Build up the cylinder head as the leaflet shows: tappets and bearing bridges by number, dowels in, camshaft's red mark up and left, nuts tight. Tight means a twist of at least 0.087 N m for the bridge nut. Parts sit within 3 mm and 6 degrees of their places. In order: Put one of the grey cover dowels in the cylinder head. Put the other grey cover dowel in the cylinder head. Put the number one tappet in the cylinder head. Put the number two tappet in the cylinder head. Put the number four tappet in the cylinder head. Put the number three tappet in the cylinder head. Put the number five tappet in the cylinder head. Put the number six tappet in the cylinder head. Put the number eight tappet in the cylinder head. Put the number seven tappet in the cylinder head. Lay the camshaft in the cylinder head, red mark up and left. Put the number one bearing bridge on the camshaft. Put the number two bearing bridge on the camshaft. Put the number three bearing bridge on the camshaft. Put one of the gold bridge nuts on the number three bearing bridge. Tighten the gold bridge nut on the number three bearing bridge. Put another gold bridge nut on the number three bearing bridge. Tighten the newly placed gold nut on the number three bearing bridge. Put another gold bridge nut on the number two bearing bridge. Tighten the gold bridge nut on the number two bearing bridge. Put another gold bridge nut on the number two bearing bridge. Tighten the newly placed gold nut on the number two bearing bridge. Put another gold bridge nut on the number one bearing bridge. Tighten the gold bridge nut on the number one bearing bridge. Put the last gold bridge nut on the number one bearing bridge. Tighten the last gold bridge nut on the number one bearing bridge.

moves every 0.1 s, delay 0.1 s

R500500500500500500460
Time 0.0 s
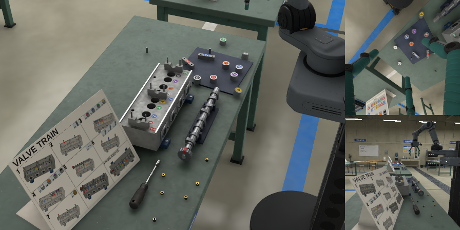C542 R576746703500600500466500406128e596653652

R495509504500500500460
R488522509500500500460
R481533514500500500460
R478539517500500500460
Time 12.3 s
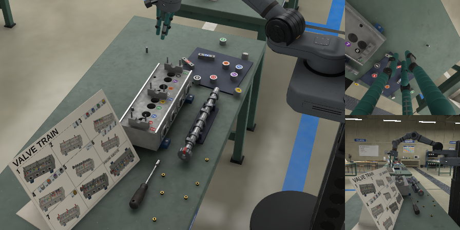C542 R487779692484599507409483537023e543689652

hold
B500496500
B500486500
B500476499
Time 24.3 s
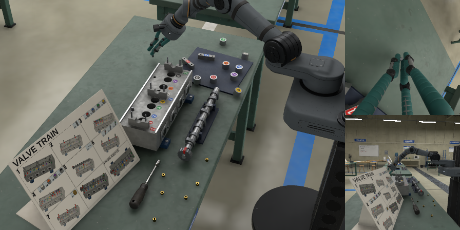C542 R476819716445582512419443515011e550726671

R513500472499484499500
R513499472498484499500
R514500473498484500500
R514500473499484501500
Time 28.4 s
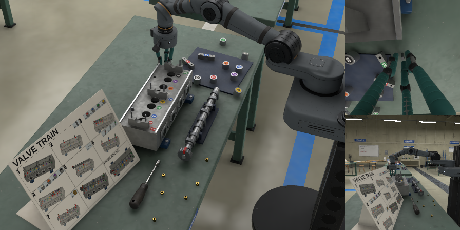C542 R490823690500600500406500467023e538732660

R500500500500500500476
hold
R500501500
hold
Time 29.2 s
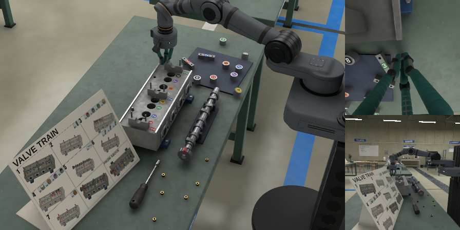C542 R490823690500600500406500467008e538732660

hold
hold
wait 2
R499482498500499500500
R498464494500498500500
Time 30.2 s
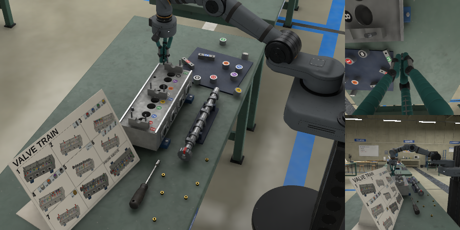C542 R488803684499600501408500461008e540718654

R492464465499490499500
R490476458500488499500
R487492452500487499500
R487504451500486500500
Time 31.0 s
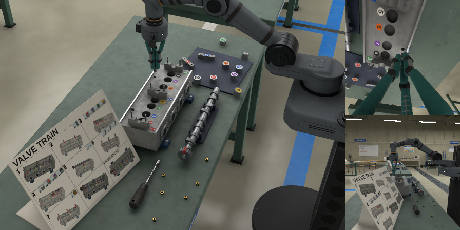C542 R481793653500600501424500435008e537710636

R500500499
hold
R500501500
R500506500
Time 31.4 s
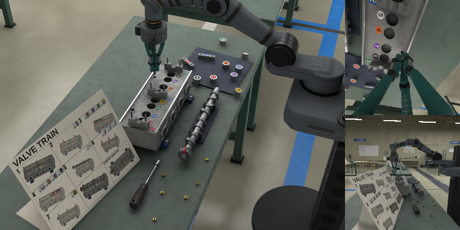C542 R481794652500600500424500435008e537710635

R501511500500499500500
R501511500
R500509500
R500510500
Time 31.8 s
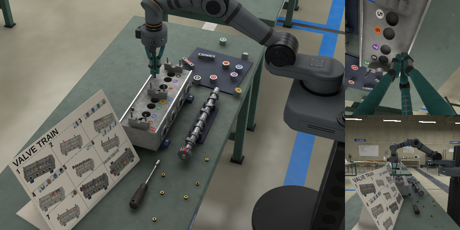C542 R481798652500600500425500434008e536711635

R500511500
R500507500
hold
hold
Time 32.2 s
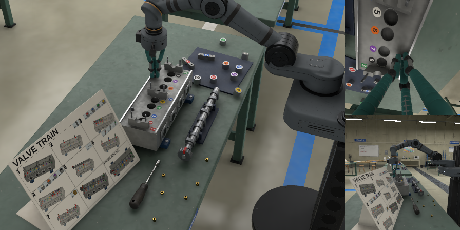C542 R481801652500600500425500434008e536712635

R500501500500500499510
hold
R500501500500500500500
hold
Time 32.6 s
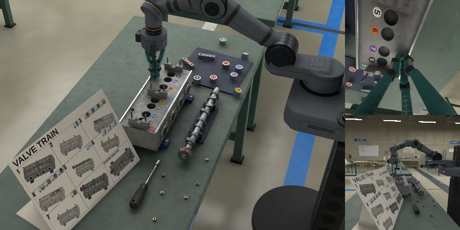C542 R481801652500600500425500434012e535712635

hold
hold
R500492500
R502476500
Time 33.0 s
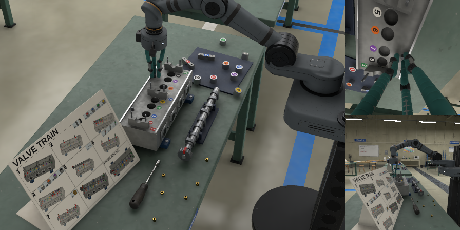C542 R481800652500600500425500434018e536711635

R509463503500497500534
R521459508500494500500
R533466513500491499500
R542477516500487499500
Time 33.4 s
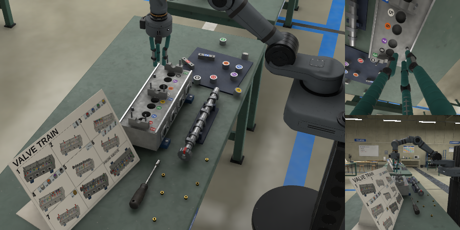C542 R489784655500600501431500428033e545700636

R546489518500486499500
R548500518499486499500
R548510518499486499500
R546518517500486499500
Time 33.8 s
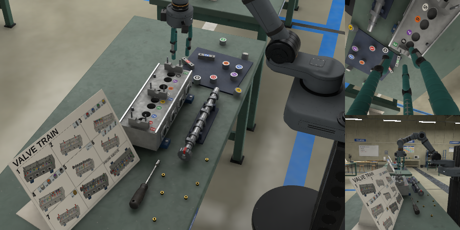C542 R510783664499600500448500414052e560689640

R543523516500487499500
R541527515500488499500
R540530515500489499500
R539532515500489499500
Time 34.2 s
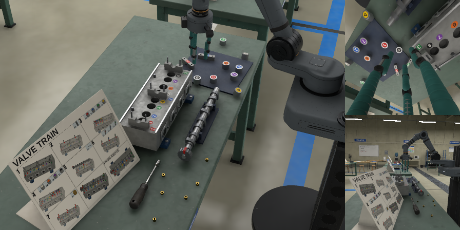C542 R526793670499600500464500407052e567686644

R537532514500489499500
R536532513500489499500
R530530511500491500500
R520526508500494500500
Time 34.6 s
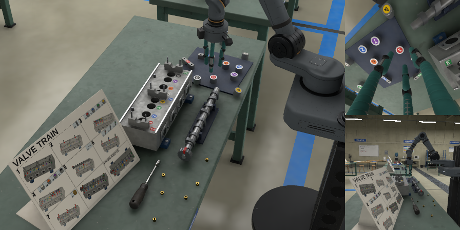C542 R543809677500600500481500402052e571688655

R511518504500497499500
R504508501
hold
hold
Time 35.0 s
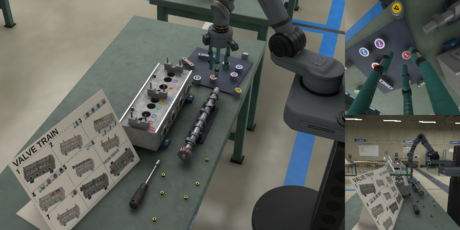C542 R546814678500600500484500401052e570690658

R500499500
R499505500
R499515500
R499519501
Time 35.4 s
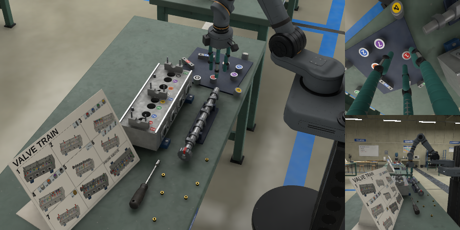C542 R546816678501600500484500401052e569690658

R499516501
R499510500
hold
hold
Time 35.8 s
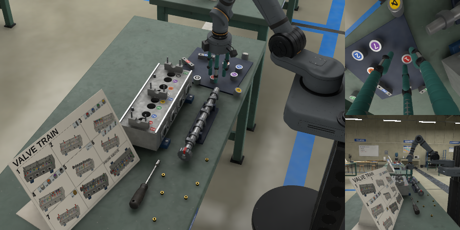C542 R546822678501600500484500401052e565695662

hold
R500500500500500501479
hold
R501500500500500500500
hold
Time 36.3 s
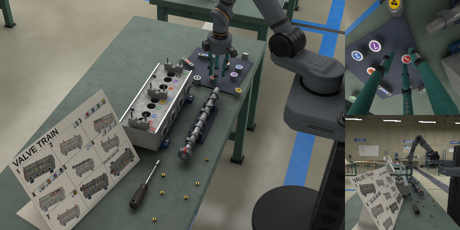C542 R546822678500600500484500401040e565694662

R500501500
hold
R500501500500500500492
hold
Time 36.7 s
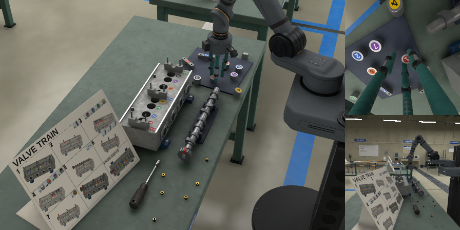C542 R546822678500600500484500401037e565695662

hold
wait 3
R496484495500498500500
R490468488500497500500
R482462478500494499500
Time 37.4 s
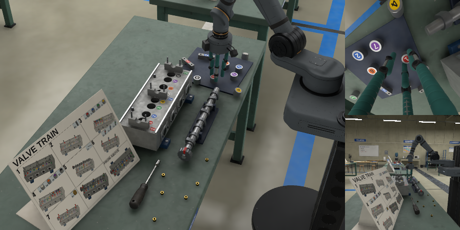C542 R545819678500600500485500401037e567693660

R475463470500492499500
R472465468500491500500
R472465468499490500500
R473465468499491500500
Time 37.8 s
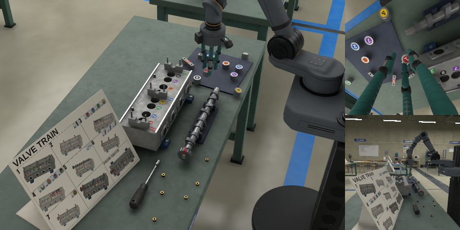C542 R534801664500600501498501400037e570684642

R473465467500491500500
R472465466500490500500
R471466466499490500500
R470469465499490500500
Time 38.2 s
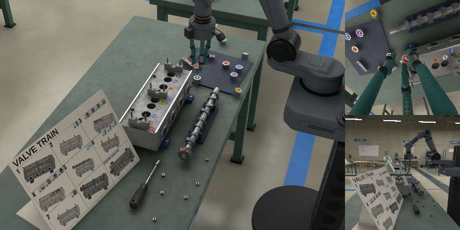C542 R524787651500600501510501401037e571682634

R468474463500490500500
R466482460500489500500
R465490458500488500500
R464498458500488500500
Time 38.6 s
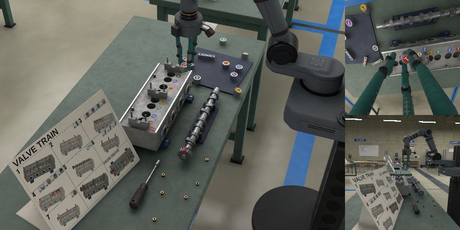C542 R511776635500600500526500403037e566683625

R464505458500488501500
R465513459500488501500
R466518460499488501500
R467521461499489501500
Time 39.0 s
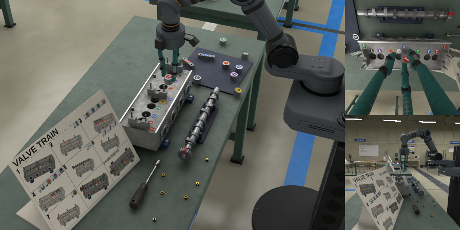C542 R494779614501600501545500411037e549692613

R467521461500489501500
R467521461500489502500
R468522463500489502500
R474520471499491501500
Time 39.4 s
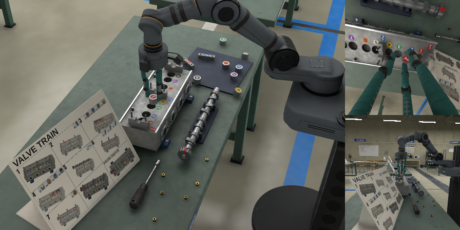C542 R480788597501600501559500420037e535706602

R481517480499494501500
R489510490
hold
hold
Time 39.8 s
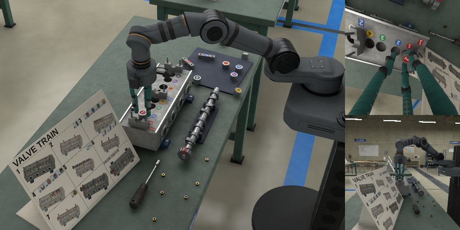C542 R474794589501600500565500424037e531713598

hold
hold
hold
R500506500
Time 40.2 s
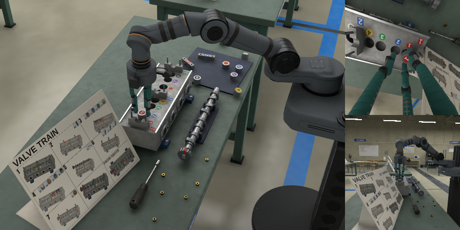C542 R474794589501600500565500424037e531713598

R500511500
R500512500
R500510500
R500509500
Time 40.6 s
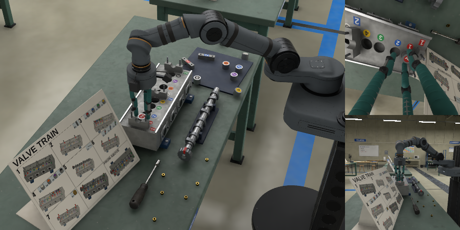C542 R474798590501600501565500424033e531714598

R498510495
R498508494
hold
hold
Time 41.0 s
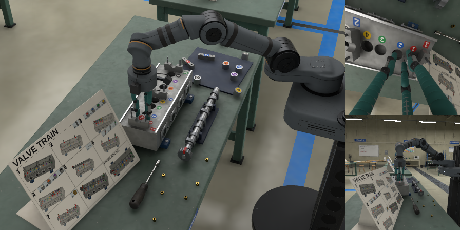C542 R474802591501600501565500424031e530715599

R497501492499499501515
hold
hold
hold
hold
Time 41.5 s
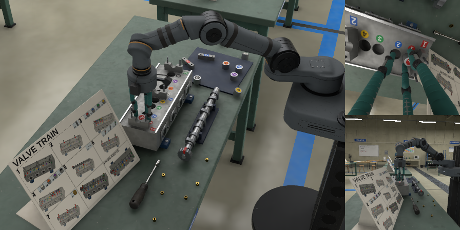C542 R474802589501600500566500425046e530715598

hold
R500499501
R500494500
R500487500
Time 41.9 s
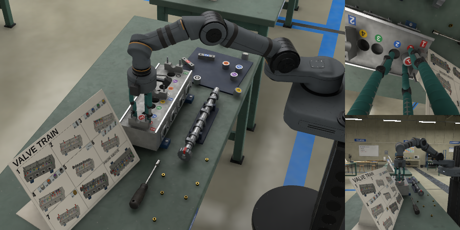C542 R474801589500600500565500424046e530714598

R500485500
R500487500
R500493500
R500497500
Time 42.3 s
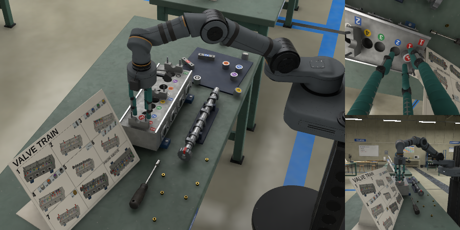C542 R473795589500600500565500424046e531713598

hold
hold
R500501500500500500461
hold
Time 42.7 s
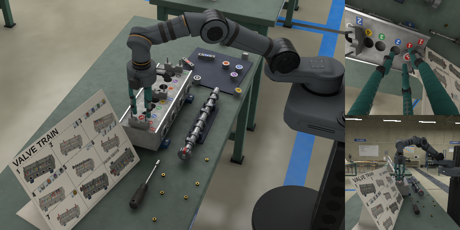C542 R474795589500600500565500424045e531713598

hold
hold
hold
hold
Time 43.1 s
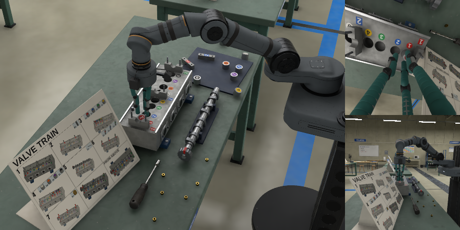C542 R474795589500600500565500424015e531713598

hold
hold
hold
R500503500
R500507500
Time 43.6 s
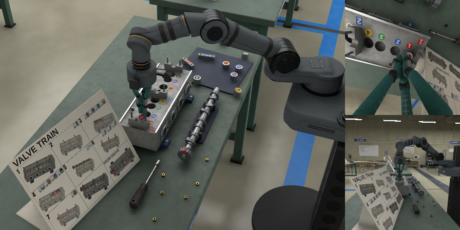C542 R474795589500600500565500424004e531713598

R500507500
R501505501
R501506502
R501508502
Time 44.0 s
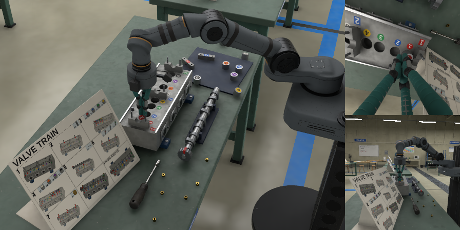C542 R474797589500600500566500424002e531713598

R500507500
R500505500
hold
hold
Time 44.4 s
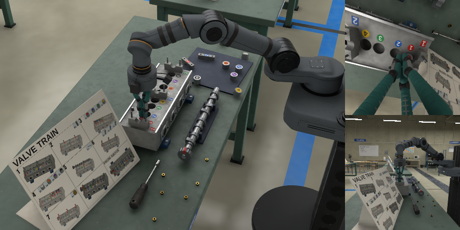C542 R474800590500600500565500424003e531714599

hold
hold
R501499501501500500497
R506487507
R512474513500500500540
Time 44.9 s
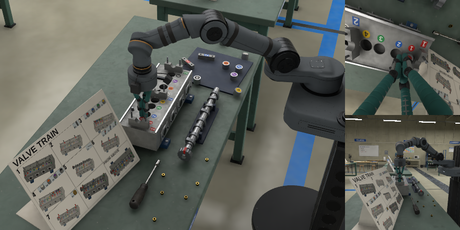C542 R474800590500600501566500424002e531714599

R521469523500500500540
R530473530500500499540
R534479535500500499537
R535486537
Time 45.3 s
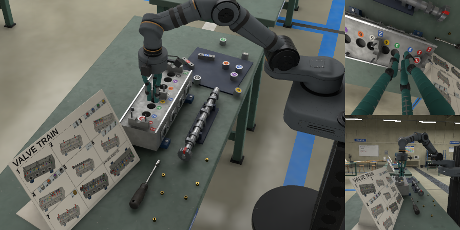C542 R486787603500600501565501424025e543697608

R536493537
R537500538
R537504538
R537507538
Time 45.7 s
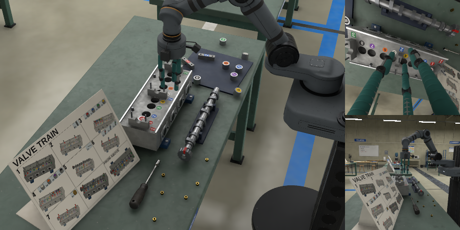C542 R500785618500600501566501424045e553689617

R536509537
R536510537
R536511538
R536512537
